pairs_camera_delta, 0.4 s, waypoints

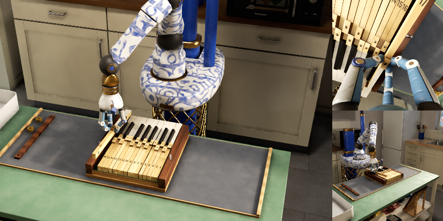R -202 69 1881, -2 91 42, -95 -14 28, 6, tips 0 -16 145, 5 7 142, -5 7 142. Base. Camera 1197, 1 -83 -55

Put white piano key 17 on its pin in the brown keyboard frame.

position x=+0 y=+7 z=+5 rotation rx=-0.3 ry=-0.7 rz=-0.4 grip=+4 thumb thumb_x=+0 thumb_y=+23 thumb_z=-13 index index_x=-19 index_y=-15 index_z=-17 middle middle_x=+19 middle_y=-15 middle_z=-16 | base forward=+0 left=+0 turn_left=+0.0
